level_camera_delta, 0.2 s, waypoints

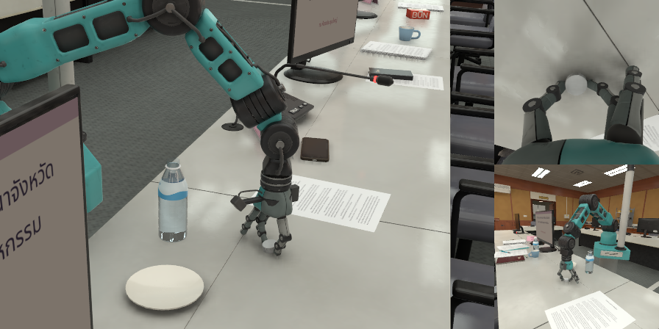R 79 634 1101, -1 100 -1, -54 1 84, 28, tips 0 -23 122, 19 71 120, 0 21 123, -19 71 120. Camera 650, 2 39 92, 100 -5 0

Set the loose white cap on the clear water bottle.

R500500500500500500504t500497500i500500500m500503500r500500500
